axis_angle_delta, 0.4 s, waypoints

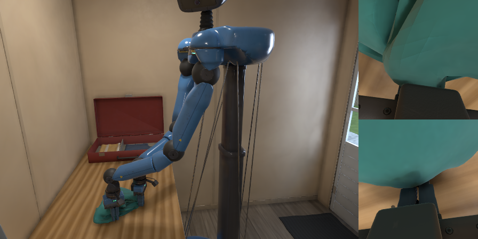R 387 53 15, 1 0 -100, -21 -98 0, 8. L 510 154 17, 2 0 -100, -95 -32 -2, 8. Base. Camera 297 1166 785, -11 -96 -27, -99 12 -2

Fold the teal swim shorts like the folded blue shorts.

right position: 0.0 -0.1 -0.3; rotation: -0.28 0.96 -0.10 0.4; gripper: 0.7
left position: -0.2 0.0 -0.4; rotation: -0.04 1.00 -0.03 0.6; gripper: 0.4
base: 0.0 0.0 0.0
